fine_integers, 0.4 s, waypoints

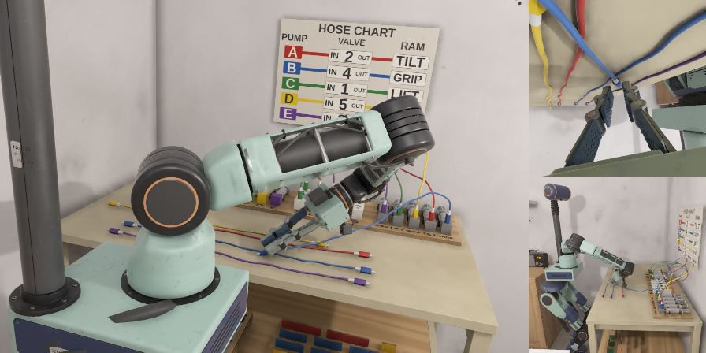R 397 -69 832, -42 71 -57, -78 -60 -17, 19. Camera -521 -281 1295, 92 24 -31, 28 -96 7
39687,-6925,83157,-21828,9674,10187,1924

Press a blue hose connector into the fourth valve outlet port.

39535,-6840,81954,-21776,9563,10053,1924
